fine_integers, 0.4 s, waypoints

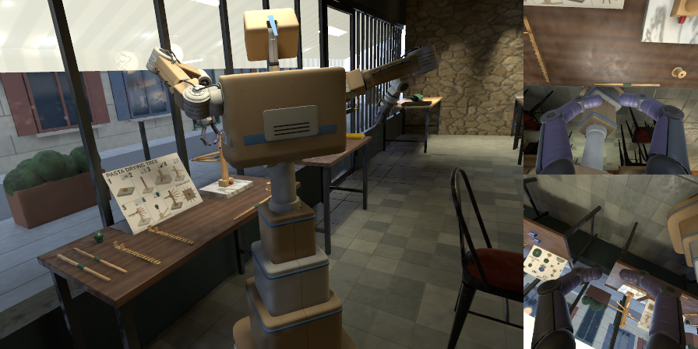R 244 -587 337, 53 16 -84, -72 60 -34, 23, tips 0 -20 130, 0 19 130. L 371 204 324, -7 -7 -100, 68 -73 0, 22, tips 0 20 130, 0 -19 130. Base. Camera -1088 383 582, 93 -26 -28, -29 -95 -8
24380,-58746,33674,-11924,22725,-1464,2269,0,-2007,12995,0,1923,13042,37117,20375,32417,28888,11335,-1415,2180,0,1963,13001,0,-1877,13030,0,0,0

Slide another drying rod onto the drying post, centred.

24397,-58757,33659,-11951,22717,-1439,2332,0,-2067,12974,0,1922,13051,33035,28729,27672,25167,17299,-2049,2196,0,1968,12950,0,-1920,13027,-2,-1,-5
